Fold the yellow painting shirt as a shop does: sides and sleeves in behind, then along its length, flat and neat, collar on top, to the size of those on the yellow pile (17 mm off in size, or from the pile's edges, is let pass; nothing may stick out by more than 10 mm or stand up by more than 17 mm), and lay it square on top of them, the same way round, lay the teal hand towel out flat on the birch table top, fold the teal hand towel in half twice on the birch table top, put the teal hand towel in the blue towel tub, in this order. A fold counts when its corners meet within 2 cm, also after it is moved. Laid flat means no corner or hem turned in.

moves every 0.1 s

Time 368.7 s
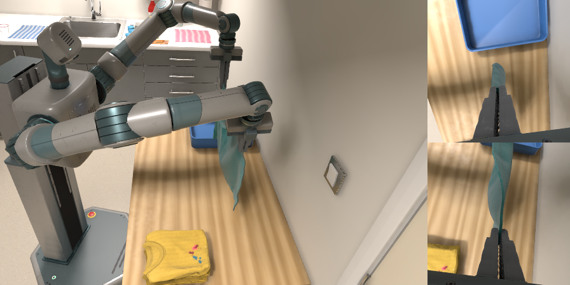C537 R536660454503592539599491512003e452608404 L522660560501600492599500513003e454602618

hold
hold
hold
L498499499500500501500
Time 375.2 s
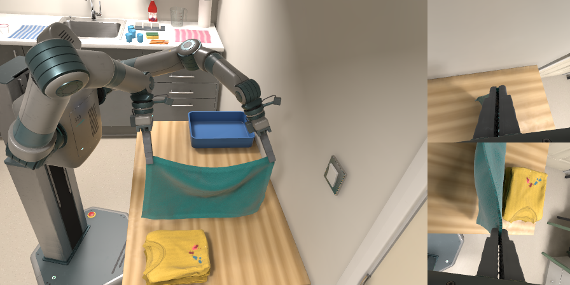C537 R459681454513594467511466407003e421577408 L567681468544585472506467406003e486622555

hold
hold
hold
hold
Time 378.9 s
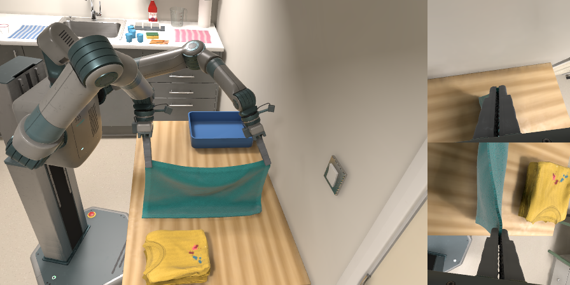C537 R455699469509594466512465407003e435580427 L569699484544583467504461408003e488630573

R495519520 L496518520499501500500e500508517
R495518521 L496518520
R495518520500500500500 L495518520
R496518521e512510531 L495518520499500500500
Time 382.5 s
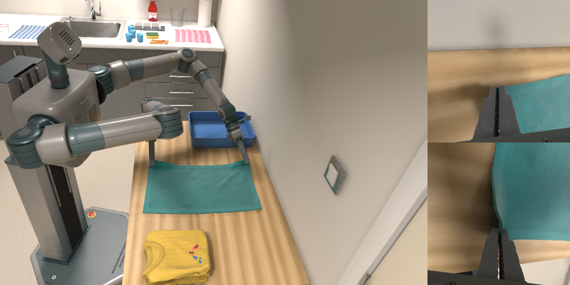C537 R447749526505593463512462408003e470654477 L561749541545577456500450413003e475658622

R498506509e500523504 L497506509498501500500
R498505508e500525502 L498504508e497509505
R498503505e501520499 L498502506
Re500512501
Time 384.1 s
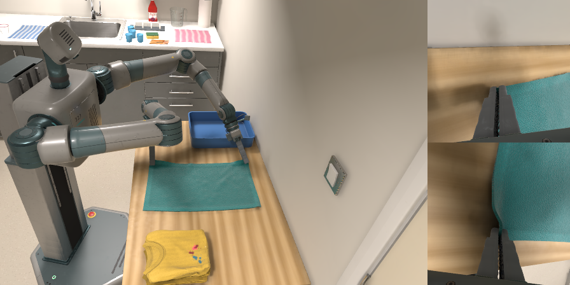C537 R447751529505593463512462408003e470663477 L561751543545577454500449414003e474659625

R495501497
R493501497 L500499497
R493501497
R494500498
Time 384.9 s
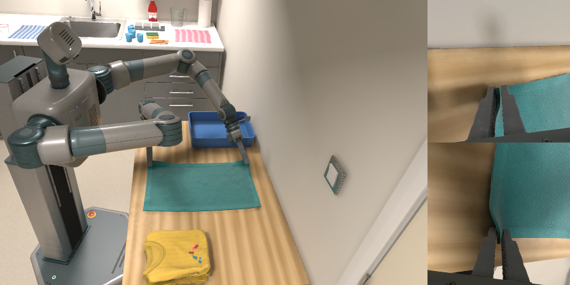C537 R444751528505593463512462408010e470663478 L561751543545577454500449414012e474660624

R497498501500500500509e500507500 L499497501500500500509
R498497503e500514499 L499496503
R498495505500500500510e500516499 L499494504500500499512
R498494506e499522500 L498493506
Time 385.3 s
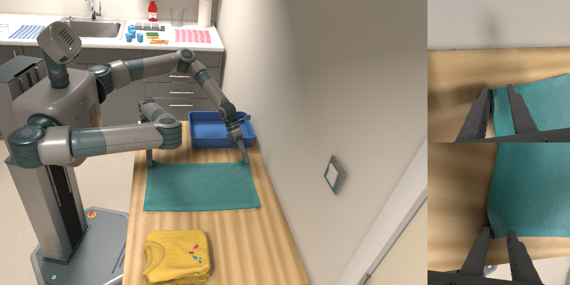C537 R444750529505593463512462408029e470667478 L561750544545577454500449414030e473659625

R497495506500500500505e499524499 L497494506500500500505
R497494507501500500500 L497493507
R498493507503500500505 L498492507500500500505
R498491508504500500500 L497492508
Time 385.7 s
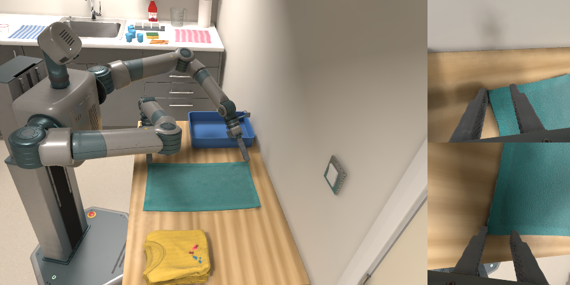C537 R443748532505593464512464407039e470672478 L561748547545577454500449414040e472659627

R498490508504500501505 L497491508500500500505
R498490507504500501500 L497491507
R498489505504500501500 L498490505
R499487502506500500500 L498489502503499500500
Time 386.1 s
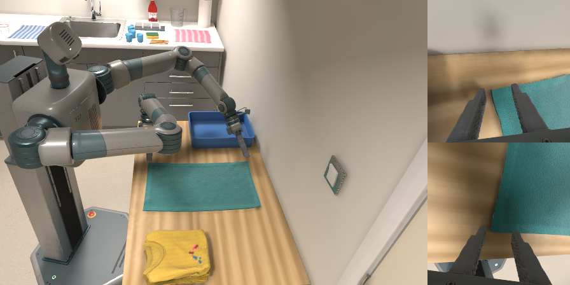C537 R443745534504595469513469406044e470671477 L561745550545577454500449414045e470658629

R499486500507500501503 L498487500507498501503
R501484497509500501500 L497485498509498501500
R502483495509500502500 L498482497510498502500
R503481492509500501500 L497480496510498502500
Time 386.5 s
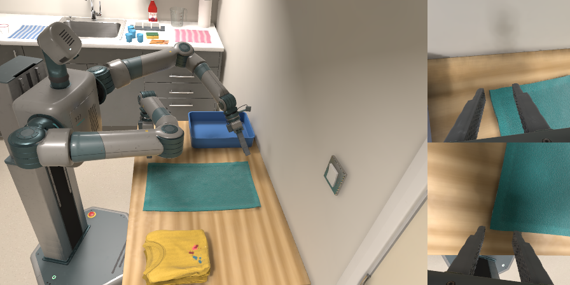C537 R444740534503598479513479403047e472669470 L560740549545582463503458409048e471653627

R503480490509500501500 L497478494510498502500
R504478487509500501500 L497476491510498502500
R504478486509500502503 L497476489509498501503
R503484489 L497482492507498501500
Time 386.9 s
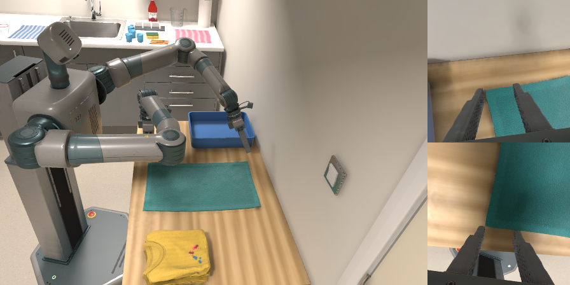C537 R445732530502599490513490401050e475666459 L559733547544586474505468405051e474645622

R501491494503500501500
hold
hold
hold
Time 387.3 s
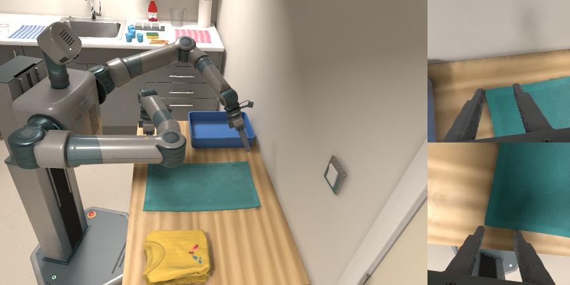C537 R445731529501600491513491401050e475666456 L559731547544587476506470405051e474643620

hold
hold
hold
L499499499
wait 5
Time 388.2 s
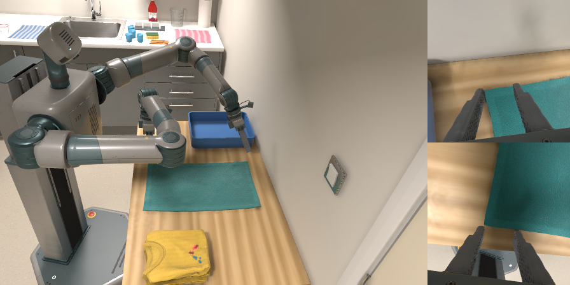C537 R445731529501600491513491401050e475666456 L559731546544587476506470405051e474643620

L500498499
hold
hold
L499499499
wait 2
R498509502501500500497 L499508500503500504497
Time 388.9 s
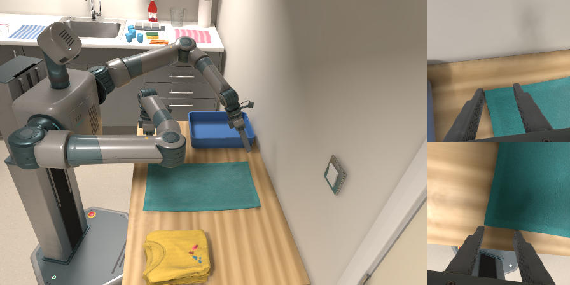C537 R445731529501600491513491401050e475666456 L560731546544587476506470405051e474643620

R498519505 L499518500505500509500
R498525507502500500500 L499525500507500512500
R498525507502500500500 L499525500508500513500
R498524507503500500500 L498523500509500513500
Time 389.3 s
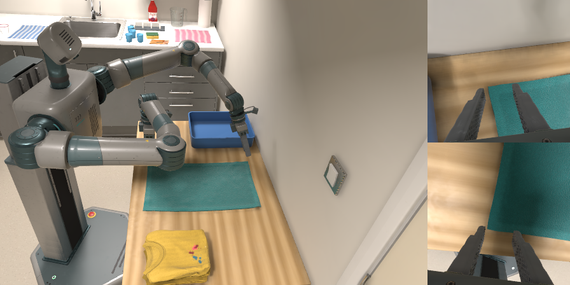C537 R445739531501600493513493401047e475671457 L560739547533593482509478403048e479645613

R497522506503500500497 L497520500509500513497
R498520505 L496519500508500513500
R498517503502500500500 L497517500508500512500
R498515502 L497516500506499509500
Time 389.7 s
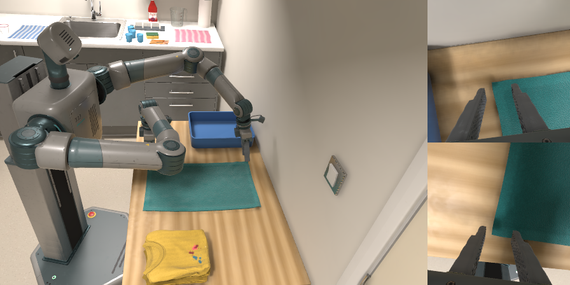C537 R445746533501600495513495401044e474676457 L559746547518598492512490401045e485649603

R499514500 L498513500504499505500
R499513499 L498512500502500503500
R499512499 L499510500501500502500e505509490
R499510500 L499509499501500502500e505507489
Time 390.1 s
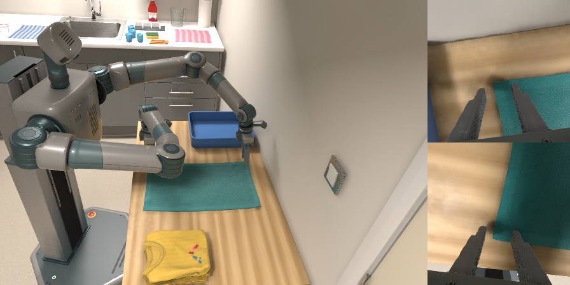C537 R445751533501600496513496401044e474680457 L559751547512599496513494401045e487652598

R499509499 L499509499501500502500
R499507499 L499507499502500502500
R499506499 L499506500501500502500
L499503500501500501500
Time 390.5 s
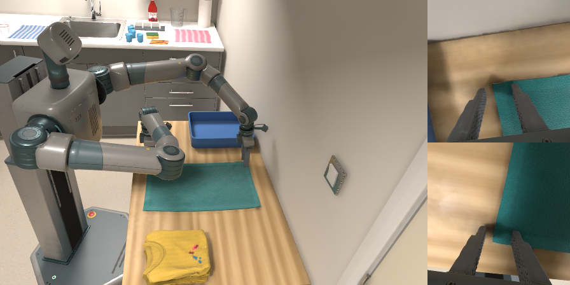C537 R445754533500600496513496401044e474681457 L559754547510599497513496401045e488654595

hold
hold
R500501498501500500495 L499501498501500500495
R500501497501500500490 L499501497501500500490
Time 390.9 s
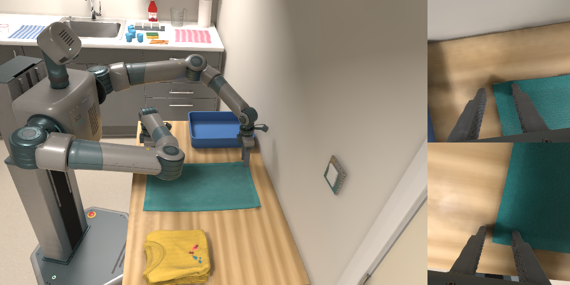C537 R445754533501600496513496401040e473682457 L559754547509600497513496401041e488654595

R500501496 L499501496
R500501496500500500494 L499501496500500500495
R500501495 L499501496
R500501495500500500496 L499502496500500500495
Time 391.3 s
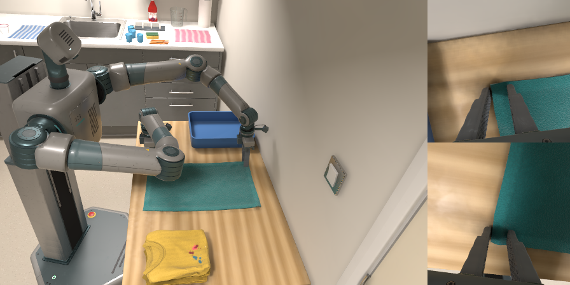C537 R445754532501600496513496401028e474682456 L559754546509600497513496401030e489654594

R500501495 L499502495
R500501495500500500495 L499501496501500500495
R499501495 L499502495
R499501495500500500495 L499502496500500500495
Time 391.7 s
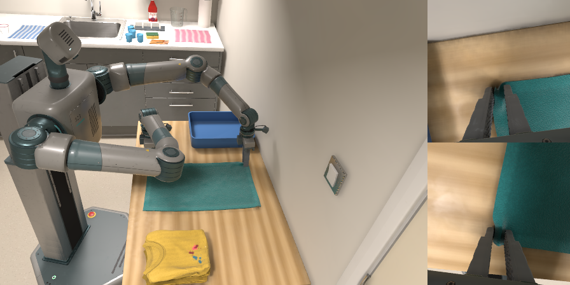C537 R445754531501600496513496401019e474681455 L559754545509600498513496401019e489655593

R499501495 L499502496500500500500
R500502495500500500495 L499502496500500500495
R500501495 L499502495
R500502495500500500495 L499502495500500500495
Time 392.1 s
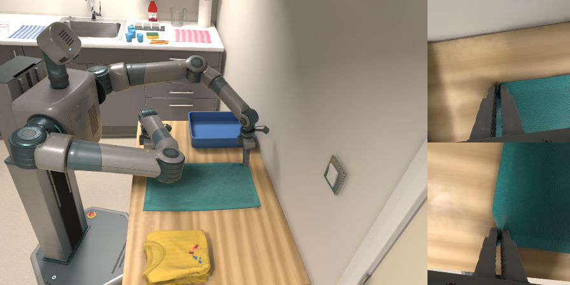C537 R445754530501600496513496401008e474681453 L559754543509600497513496401008e489655592

R500501494 L499502494
R500502494 L499502495
L499502496
L499502497
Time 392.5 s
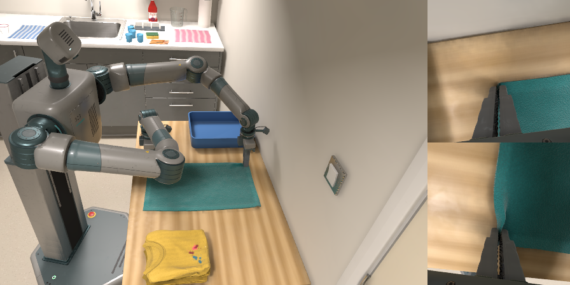C537 R445754529501600496513496401004e474681452 L560754542509600497513496401004e490655591

hold
hold
R499497498500500501500 L499497498501500500500
R499492498501500501500 L499492498501500499500
R499487497 L499488497502500499500
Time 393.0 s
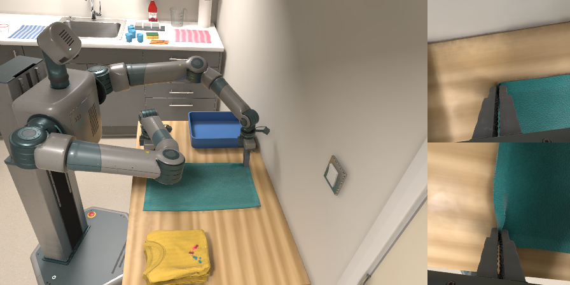C537 R446754528500600497513497401004e474681451 L560753542510600498513497401004e490654591

R499484497502500500500 L499485497502500498500
R498484496502500500500 L499483496
R499484495 L499483496502500498500e501490494
R500484495501500501500 L499484495e500490494
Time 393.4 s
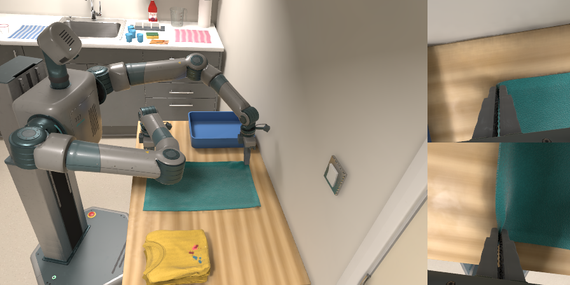C537 R446748527500600499513499401004e475678449 L560748541511599500513498401004e489651591

R500484494501500501500 L499484494502500499500
R499484494502500501500 L500483493502500498500
R499483492503500501500 L500482492503500498500
R500482490503500501500 L500481490503499497500
